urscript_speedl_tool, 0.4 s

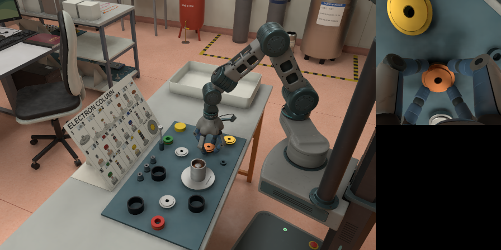R 92 861 1010, 0 100 0, -57 0 -82, 51, tips 0 -35 157, 35 0 157, 0 35 157, -35 0 157. Camera 890, 0 59 80, 100 0 0

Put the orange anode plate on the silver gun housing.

speedl(in_tool([0.024, 0.069, -0.136, 0.00, 0.00, 0.00]), a=5)
rq_move(199)
set_thumb([0.000, 0.000, 0.000])
set_index([0.000, 0.000, 0.000])
set_middle([0.000, 0.000, 0.000])
set_ring([0.000, 0.000, 0.000])
